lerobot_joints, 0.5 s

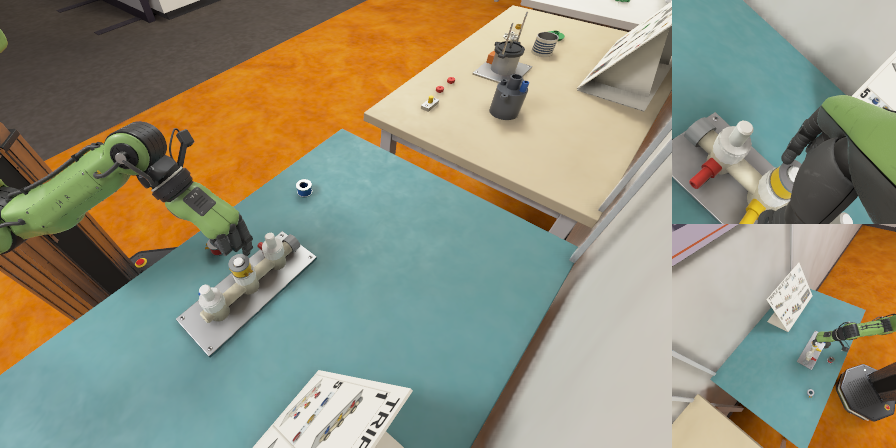R joints 13 22 105 -88 37, 528 -328 115, 0 0 -100, 81 -59 0, 32, tips 15 14 124, 15 79 125, 7 43 74, -10 40 66. Torso joints 814. Base. Camera 695 -739 641, 4 63 -77, 99 -12 -4
{"j1.pos": 12.8, "j2.pos": 21.7, "j3.pos": 104.9, "j4.pos": -87.5, "j5.pos": 37.0, "grip.pos": 34, "thumb_x.pos": 15.0, "thumb_y.pos": 13.7, "thumb_z.pos": 124.2, "index_x.pos": 15.2, "index_y.pos": 78.8, "index_z.pos": 125.4, "middle_x.pos": 6.7, "middle_y.pos": 43.2, "middle_z.pos": 73.7, "ring_x.pos": -9.8, "ring_y.pos": 39.9, "ring_z.pos": 65.8, "t1.pos": 814.4, "forward.pos": 0.0, "left.pos": 0.0, "turn_left.pos": 0.0}

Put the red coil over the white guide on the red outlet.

{"j1.pos": 0.4, "j2.pos": 14.8, "j3.pos": 116.5, "j4.pos": -82.9, "j5.pos": 25.1, "grip.pos": 33, "thumb_x.pos": 15.2, "thumb_y.pos": 14.5, "thumb_z.pos": 124.2, "index_x.pos": 15.2, "index_y.pos": 79.8, "index_z.pos": 125.4, "middle_x.pos": 6.7, "middle_y.pos": 43.2, "middle_z.pos": 73.8, "ring_x.pos": -9.8, "ring_y.pos": 39.9, "ring_z.pos": 65.9, "t1.pos": 814.4, "forward.pos": -0.1, "left.pos": 0.0, "turn_left.pos": 0.0}
